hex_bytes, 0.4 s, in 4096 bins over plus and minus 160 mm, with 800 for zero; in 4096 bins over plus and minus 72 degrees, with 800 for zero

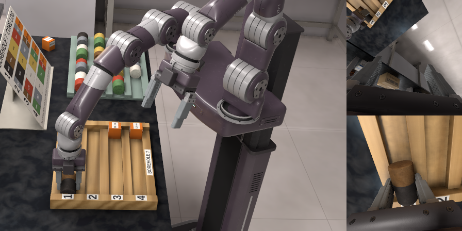R -170 1191 1244, 0 100 -1, 99 0 11, 47. L 72 786 1100, -28 92 -27, 70 0 -71, 94. Base. Camera 2080, 7 58 81, 99 -13 0

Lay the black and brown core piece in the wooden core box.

80B80480C800800800586800800800800800800000800800800
